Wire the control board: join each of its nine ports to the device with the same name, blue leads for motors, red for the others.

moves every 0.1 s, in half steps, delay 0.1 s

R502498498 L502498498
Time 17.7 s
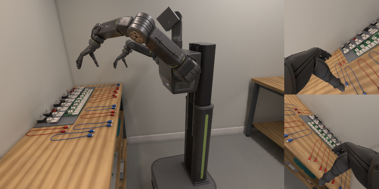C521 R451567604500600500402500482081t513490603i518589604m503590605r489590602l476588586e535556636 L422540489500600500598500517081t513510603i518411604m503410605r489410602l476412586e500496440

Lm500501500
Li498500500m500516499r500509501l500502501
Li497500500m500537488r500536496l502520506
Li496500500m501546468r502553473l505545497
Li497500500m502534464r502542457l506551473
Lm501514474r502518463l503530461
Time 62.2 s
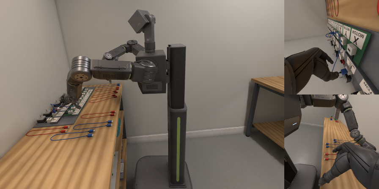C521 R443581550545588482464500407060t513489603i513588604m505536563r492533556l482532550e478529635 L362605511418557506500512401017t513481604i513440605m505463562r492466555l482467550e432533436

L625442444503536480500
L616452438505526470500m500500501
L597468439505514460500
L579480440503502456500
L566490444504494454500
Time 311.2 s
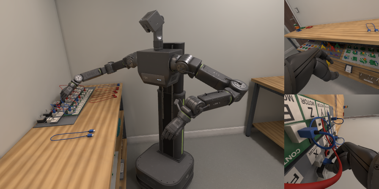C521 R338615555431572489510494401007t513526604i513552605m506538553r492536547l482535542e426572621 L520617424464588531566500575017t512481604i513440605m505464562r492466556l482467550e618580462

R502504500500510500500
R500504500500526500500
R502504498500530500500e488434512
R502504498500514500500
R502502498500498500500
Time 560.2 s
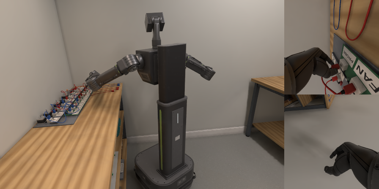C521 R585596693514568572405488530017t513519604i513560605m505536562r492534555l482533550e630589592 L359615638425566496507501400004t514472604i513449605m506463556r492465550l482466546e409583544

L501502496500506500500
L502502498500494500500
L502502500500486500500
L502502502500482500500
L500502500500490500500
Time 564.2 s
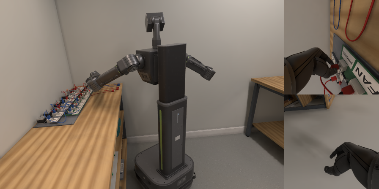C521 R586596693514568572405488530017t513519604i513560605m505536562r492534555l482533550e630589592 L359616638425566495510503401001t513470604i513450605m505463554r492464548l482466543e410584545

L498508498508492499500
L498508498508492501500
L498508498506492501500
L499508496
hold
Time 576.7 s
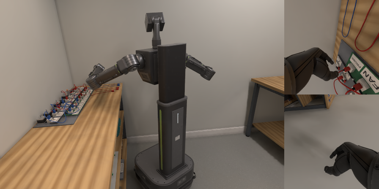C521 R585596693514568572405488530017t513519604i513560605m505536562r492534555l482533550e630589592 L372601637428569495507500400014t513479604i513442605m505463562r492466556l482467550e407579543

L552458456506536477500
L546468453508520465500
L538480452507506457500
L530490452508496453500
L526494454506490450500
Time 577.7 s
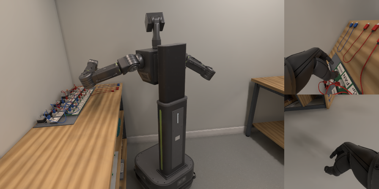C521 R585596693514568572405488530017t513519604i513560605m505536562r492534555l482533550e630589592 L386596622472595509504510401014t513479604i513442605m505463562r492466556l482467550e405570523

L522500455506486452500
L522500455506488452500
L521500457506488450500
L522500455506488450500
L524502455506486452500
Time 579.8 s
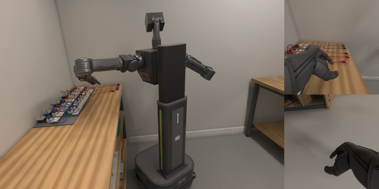C521 R585596693514568572405488530017t513519604i513560605m505536562r492534555l482533550e630589592 L403597595564572528540500408014t513479604i513442605m505463562r492466556l482467550e412543497

B502503482
B504505463
B505507447
B506508438
B506509437
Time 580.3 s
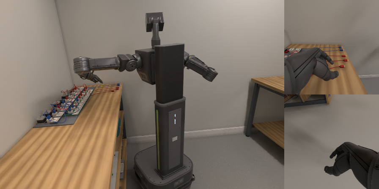C521 R598596686523568570409488541017t513519604i513560605m505536562r492534555l482533550e631589583 L406597609566572520529500404014t513479604i513442605m505463562r492466556l482467550e406543508

B505508443
B504506457
L502498498 B502503476
hold
hold
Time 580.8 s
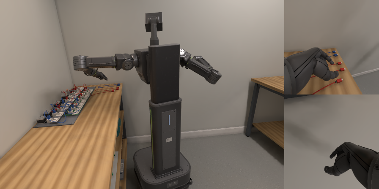C521 R614596675533568566417488554017t513519604i513560605m505536562r492534555l482533550e631589565 L412597628569572510514500401014t513479604i513442605m505463562r492466556l482467550e396543531

hold
hold
hold
L500532500
L498564500
L498594500
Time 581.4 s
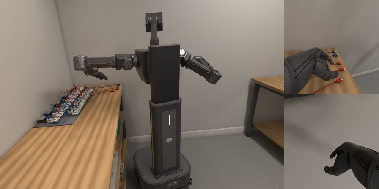C521 R614596675533568566417488554017t513519604i513560605m505536562r492534555l482533550e631589565 L412598627569572510514500401014t513479604i513442605m505463562r492466556l482467550e396543531

L496602501
L498594502
L500578500
L500550500
L500526498
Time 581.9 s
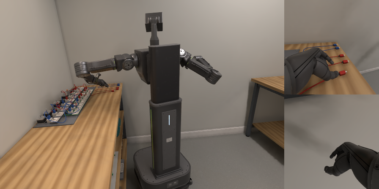C521 R614596675533568566417488554017t513519604i513560605m505536562r492534555l482533550e631589565 L412616628569572510514500401014t513479604i513442605m505463562r492466556l482467550e395555534

hold
hold
hold
hold
L501476520500502500500
L503454545
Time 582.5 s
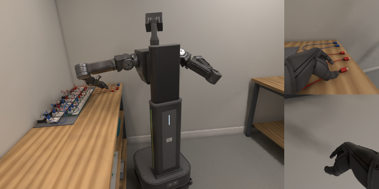C521 R614596675533568566417488554017t513519604i513560605m505536562r492534555l482533550e631589565 L412619628569572510514500401014t513479604i513442605m505463562r492466556l482467550e395557535

L503430569500504500500
L503418582
L502416584500504500500
L501422577
L501432565
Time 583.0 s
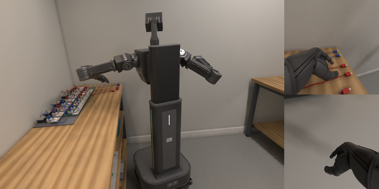C521 R614596675533568566417488554017t513519604i513560605m505536562r492534555l482533550e631589565 L412606642569572508512499401014t513479604i513442605m505463562r492466556l482467550e395563541

L502446551502502502500
L503464533
hold
L501492504
hold
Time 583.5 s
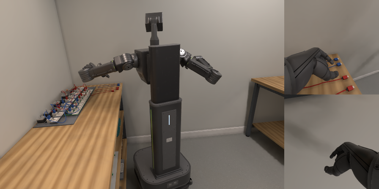C521 R614596675533568566417488554017t513519604i513560605m505536562r492534555l482533550e631589565 L412597650569572507511500401014t513479604i513442605m505463562r492466556l482467550e395567550

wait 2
B499500500
B491503500
B476507500
B461511500
B454512500
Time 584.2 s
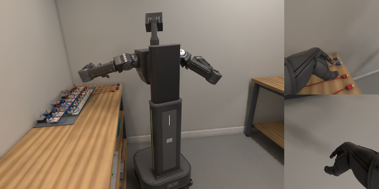C521 R614597670533568565417489554017t513519604i513560605m505536562r492534555l482533550e631589556 L412598645569572507511499401014t513479604i513442605m505463562r492466556l482467550e395567541

B457511500
B468508500
B485504500
hold
hold
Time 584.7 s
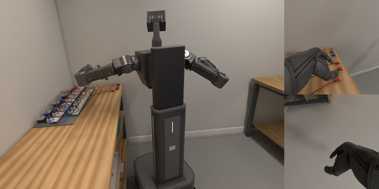C521 R616595650533567566417488554017t513519604i513560605m505536562r492534555l482533550e633589543 L414596626569572508511501401014t513479604i513442605m505463562r492466556l482467550e396567528

hold
hold
hold
hold
hold
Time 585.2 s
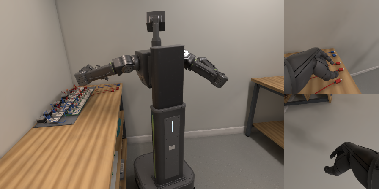C521 R616596652533568566417488554017t513519604i513560605m505536562r492534555l482533550e633589543 L414597628569572508511500401014t513479604i513442605m505463562r492466556l482467550e396567528

hold
hold
hold
L498530498
L498564498
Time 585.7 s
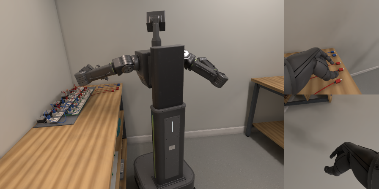C521 R616596653533568566417488554017t513519604i513560605m505536562r492534555l482533550e633589543 L414597628569572507511500401014t513479604i513442605m505463562r492466556l482467550e396567528

L496592497500498500500
L496600497
L496590497
L496576497
L498550498
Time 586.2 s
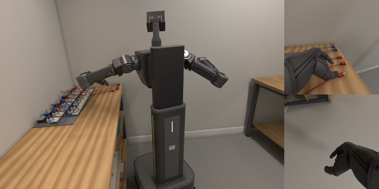C521 R616596653533568566417488554017t513519604i513560605m505536562r492534555l482533550e633589543 L413613628569572508511500401014t513479604i513442605m505463562r492466556l482467550e398573529

hold
L500508498500500500500
hold
hold
hold
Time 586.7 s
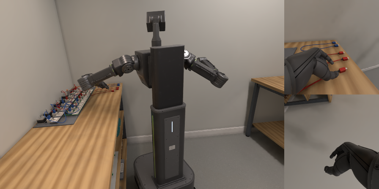C521 R616596653533568566417488554017t513519604i513560605m505536562r492534555l482533550e633589543 L412619628569572508511500401014t513479604i513442605m505463562r492466556l482467550e399576530

hold
hold
L500496498
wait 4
L514512502
L526526504
L536536506
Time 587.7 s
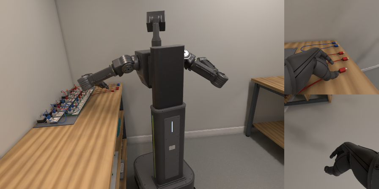C521 R616596653533568566417488554017t513519604i513560605m505536562r492534555l482533550e633589543 L413619628569572508511500401014t513479604i513442605m505463562r492466556l482467550e399576530

L536536506
L532532505
L526526502
L520516501
L512510500
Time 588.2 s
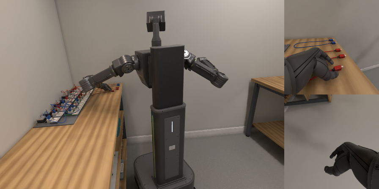C521 R616596653533568566417488554017t513519604i513560605m505536562r492534555l482533550e633589543 L419626629569572508511500401014t513479604i513442605m505463562r492466556l482467550e401580531

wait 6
L502500498
hold
hold
Lt499496500i499504500
hold
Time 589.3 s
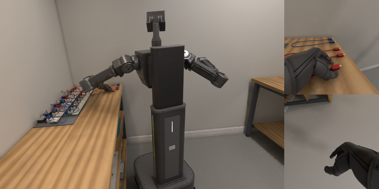C521 R616596653533568566417488554017t513519604i513560605m505536562r492534555l482533550e633589543 L420627630569572508511500401013t513479604i513442605m505463562r492466556l482467550e401581531

L500500498i500504500
Lt500496500i501505500
hold
Lt499496500i500505500
Lt499496500i500505500
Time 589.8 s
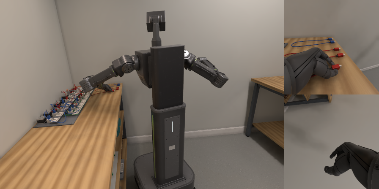C521 R616596652533568566417488554017t513519604i513560605m505536562r492534555l482533550e633589543 L420627629569572508511500401005t514474604i513449605m505463562r492466556l482467550e401581531

Lt499495500i500505500
Lt499498499i500502499
Lt500494498i501506498m500500499r500500499l500500499
Lt500489496i502510496m500500497r500500497l500500498
Lt500492498i501507498
Lt499496499i500504499m500500497l501500498
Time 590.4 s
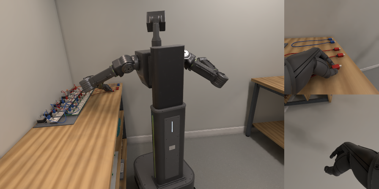C521 R616596653533568566417488554017t513519604i513560605m505536562r492534555l482533550e633589543 L420627630569572508511500401002t514472604i513451605m505463561r492466555l482467549e401581531

Lm500500497r500500498l500500498
Lt500495498i501505498r500500498
Lt500493498i501506498m500500498r500500498
Lt500495499i501504499r500499498l500499499
hold
L500490498
L500470498
L500450498
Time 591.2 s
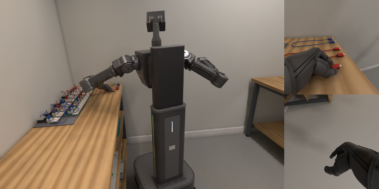C521 R616596653533568566417488554017t513519604i513560605m505536562r492534555l482533550e633589543 L420627629569572508511500401002t514472605i514451606m505463556r492465550l482466546e401580531

L500440498e485464491
L503448496
L500466498
L500482498
hold
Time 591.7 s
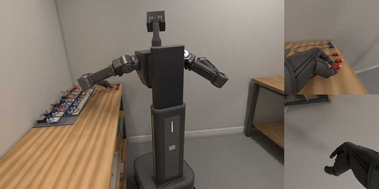C521 R616596653533568566417488554017t513519604i513560605m505536562r492534555l482533550e633589543 L420618629569572508511500401002t513472605i514451606m505463556r492465550l482466546e399575530

hold
hold
L502498488488496496500
L505500481477494494500
L507498471463490492500
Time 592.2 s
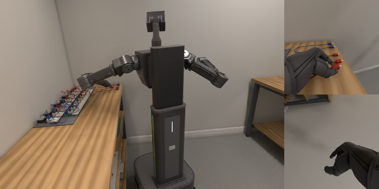C521 R616596653533568566417488554017t513519604i513560605m505536562r492534555l482533550e633589543 L421617629570572507512497401002t513472605i514451606m505463556r492465550l482466546e399575530

L508498465457490491500
L506498463451488490500
L507500461451488490500
L507500461451488490500m500500501
L509500461451488490500t501496499i500505498
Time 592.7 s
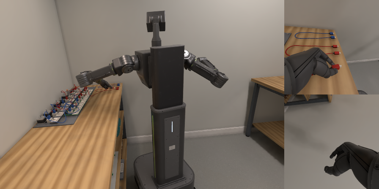C521 R616596653533568566417488554017t513519604i513560605m505536562r492534555l482533550e633589543 L422617621575565490519464409002t513472605i514451606m505463556r492465550l482466546e397570530

L509502459451488490500
L510502455449488489500
L511506449451488490500t501495498i501505498m500500499
L511510447453490490500t500496499
L511516449459492491500t500495498
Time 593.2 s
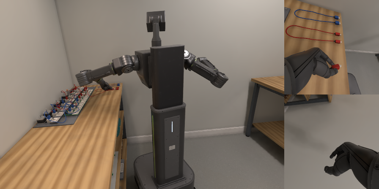C521 R616596653533568566417488554017t513519604i513560605m505536562r492534555l482533550e633589543 L424618612580555477522437426002t514472604i513451605m505463557r492465550l482466546e397569530

L509524457465492492500t500496499i500504499
L505534470476494496500
L503540482486498498500t500496499
L502534490
L501522496
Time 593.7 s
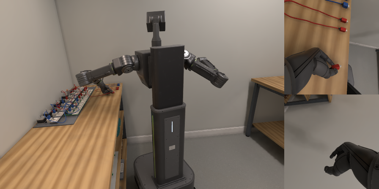C521 R616596653533568566417488554017t513519604i513560605m505536562r492534555l482533550e633589543 L425623606584547471522423441003t513472604i513451605m505463556r492465550l482466546e397569530

L500510498
hold
hold
Lt500494498i501506498
Lt500493498i501507498
Lm500500499r500500499l500499499
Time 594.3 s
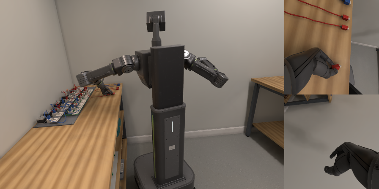C521 R616596653533568566417488554017t513519604i513560605m505536562r492534555l482533550e633589543 L425626605583546470522422441002t513472604i513451605m505463556r492465550l482466546e397571531

Lt500494498i501506498m500499500
L500496498t500500499i500500499m500500502r500500502l500500501
L500494498t500505500i500494500m500500504r500500503l500502503
L500490498t500507500i500492500r500501503l500501502
L489486502t500506501i500492501m500499504r500500502l500500501
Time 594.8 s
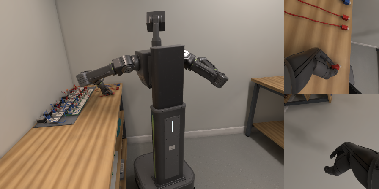C521 R616596653533568566417488554017t513519604i513560605m505536562r492534555l482533550e633589543 L425625605583547470522423441006t513474604i513448605m505463558r492465552l482467547e397570530

L470476509i499496500m500500502r500500502l500500501
L455470515m500500502e497486520
L448468518r500501502l501501503e496482524
L457474515l501500502e494476521
L472484508e498488514
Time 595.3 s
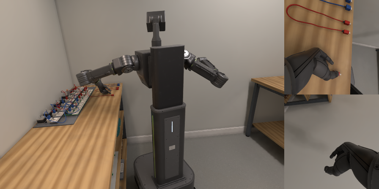C521 R616596653533568566417488554017t513519604i513560605m505536562r492534555l482533550e633589543 L420621607583546470522422441014t513479605i513442605m505463562r492466554l482467549e397569533

Le499494506
hold
hold
hold
hold
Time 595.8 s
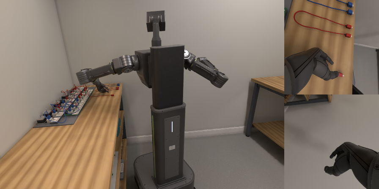C521 R616596653533568566417488554017t513519604i513560605m505536562r492534555l482533550e633589543 L416619609583546470522422441014t513479605i513442605m505463562r492467555l482467550e397567534

Lm500501501
hold
hold
hold
hold
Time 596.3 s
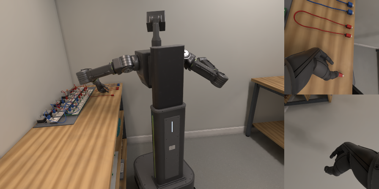C521 R616596653533568566417488554017t513519604i513560605m505536562r492534555l482533550e633589543 L416619609583546470522422441014t513479605i513442605m505464563r492467555l482467550e397567534

L501498496510504500500t500502500i500498500
L501498492522510502500t500503500i500497500
L502496488534516504500
L502496486540520505500
L502496486544522503500
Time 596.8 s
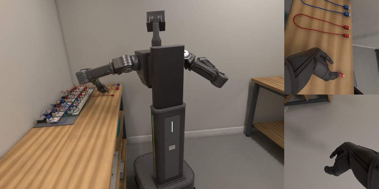C521 R616596653533568566417488554017t513519604i513560605m505536562r492534555l482533550e633589543 L416619608581551471519430431018t513482605i513440605m505464563r492467555l482467550e396566530

L502496486546522504500
L502498486546522504500
L502498486546522504500
L503498484546522504500
L503496484546524504500
